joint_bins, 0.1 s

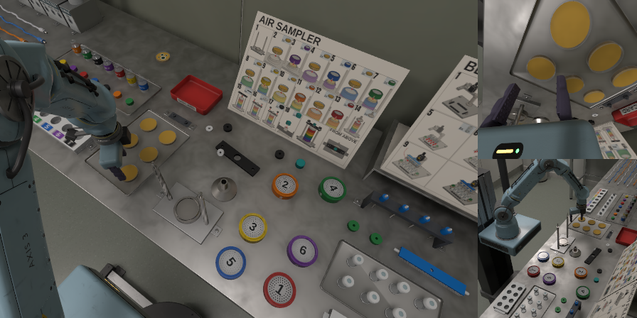R joints -35 38 9 107 -20 41 84, 434 326 62, 0 0 -100, 70 71 0, 64. Torso joints 552. Base. Camera 285 -125 664, 45 26 -86, 55 -83 4

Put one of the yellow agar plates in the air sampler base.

128 129 128 128 128 127 128 227 128 128 128 128
